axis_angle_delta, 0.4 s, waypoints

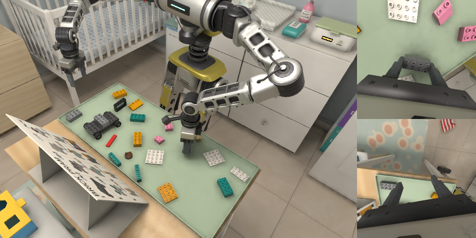R 449 -279 113, 0 0 -100, -89 -46 0, 74. L 322 284 51, 0 0 -100, -82 -58 0, 63. Base. Camera 789 657 787, -52 -48 -71, -71 71 4

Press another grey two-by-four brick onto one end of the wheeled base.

right position: 0.0 0.0 0.0
left position: 5.2 -14.7 2.9; rotation: 0.00 0.00 1.00 23.8; gripper: 5.3
base: 0.0 0.0 0.0
